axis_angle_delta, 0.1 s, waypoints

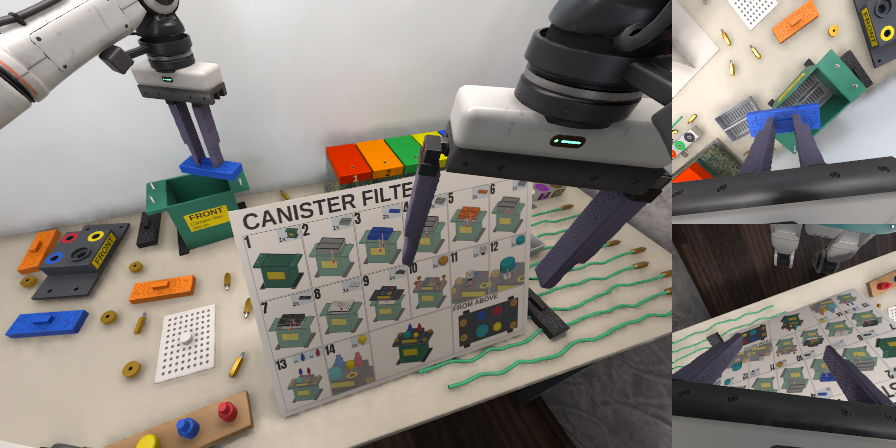R 362 -91 273, 0 0 -100, 0 100 0, 128. L 575 359 209, 0 0 -100, 5 100 0, 28. Base. Head 12 45. Camera 150 17 514, 69 14 -71, 20 -98 0

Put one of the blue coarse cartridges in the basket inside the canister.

right position: 0.0 0.0 0.0
left position: 0.8 2.4 -0.4; rotation: 0.02 -0.02 1.00 13.2; gripper: 2.2
base: 0.1 0.0 0.0
